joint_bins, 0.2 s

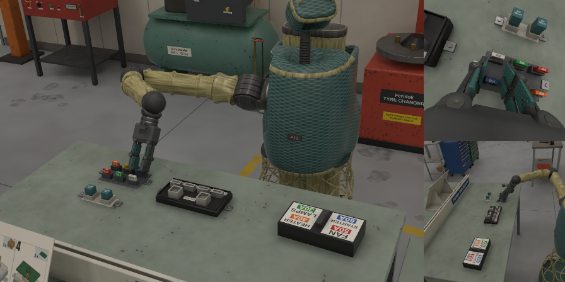R joints 146 87 49 130 74 75 49, 627 -461 54, 58 -6 -81, -10 -100 0, 35. Torso joints 427. Base. Camera 2070 420 1049, -81 -34 -48, -35 93 -5

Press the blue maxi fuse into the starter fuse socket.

128 127 128 128 129 129 128 0 128 128 128 128
